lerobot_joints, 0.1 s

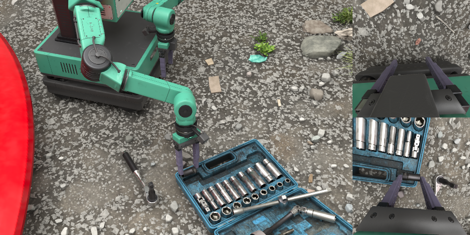R joints 38 57 -58 75 53 -68 -122, 483 -462 94, 11 -22 -97, -64 -76 10, 50. L joints 45 23 -92 125 45 -97 100, 269 -23 137, 0 0 -100, 0 -100 0, 80. Torso joints 99. Camera 715 -1266 1132, -23 68 -70, 96 29 -2
{"right_j1.pos": 38.3, "right_j2.pos": 57.4, "right_j3.pos": -58.3, "right_j4.pos": 74.8, "right_j5.pos": 53.5, "right_j6.pos": -67.8, "right_j7.pos": -121.8, "right_grip.pos": 62, "left_j1.pos": 45.1, "left_j2.pos": 23.3, "left_j3.pos": -92.0, "left_j4.pos": 124.8, "left_j5.pos": 44.7, "left_j6.pos": -97.0, "left_j7.pos": 99.5, "left_grip.pos": 100, "t1.pos": 99.5}

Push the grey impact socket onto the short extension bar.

{"right_j1.pos": 38.8, "right_j2.pos": 57.4, "right_j3.pos": -65.4, "right_j4.pos": 80.6, "right_j5.pos": 37.3, "right_j6.pos": -75.4, "right_j7.pos": -117.7, "right_grip.pos": 49, "left_j1.pos": 45.1, "left_j2.pos": 23.3, "left_j3.pos": -92.0, "left_j4.pos": 124.8, "left_j5.pos": 44.7, "left_j6.pos": -97.0, "left_j7.pos": 99.5, "left_grip.pos": 100, "t1.pos": 99.5}
